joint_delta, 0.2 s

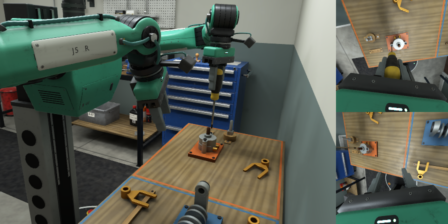R joints 99 71 -86 131 103 -73 56, 448 -232 193, 16 39 -91, 11 -92 -38, 52. L joints 99 24 -82 100 -79 100 -130, 539 40 224, -2 -1 -100, -46 -89 2, 29. Torso joints 607. Base. Camera 615 -777 398, -26 91 -32, 96 29 4

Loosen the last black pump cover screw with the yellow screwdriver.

L490498506501493507372471 B500500500
